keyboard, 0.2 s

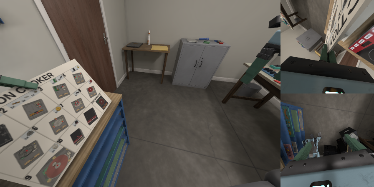R 380 149 250, 0 100 0, 99 0 13, 110. L -368 188 256, 51 70 50, -85 49 20, 3. Base. Camera 1304, 0 65 76, 100 0 0

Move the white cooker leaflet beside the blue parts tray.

L> d1 r28 w1 x3
